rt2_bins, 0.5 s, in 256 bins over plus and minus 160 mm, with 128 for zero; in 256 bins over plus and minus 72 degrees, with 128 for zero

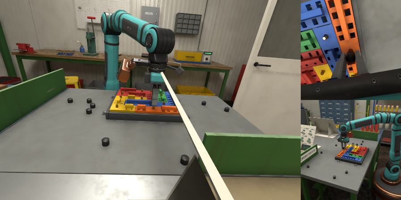R 664 74 75, 0 0 -100, 93 -37 0, 21. Camera 1130 -166 303, -83 40 -39, 40 91 7

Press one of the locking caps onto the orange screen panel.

0 128 128 112 128 129 128 255
